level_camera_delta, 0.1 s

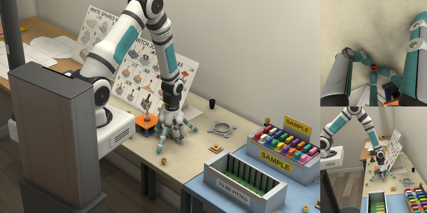R 51 1234 1781, 0 100 0, -71 0 70, 28, tips 0 -22 133, 112 -37 130, 13 18 133, -13 18 133, -109 -35 133. Base. Camera 2034, 0 52 86, 100 0 0

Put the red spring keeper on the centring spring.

R500502500500500500499t500500500i500501500m500500500r500500500l496499496 B500500500
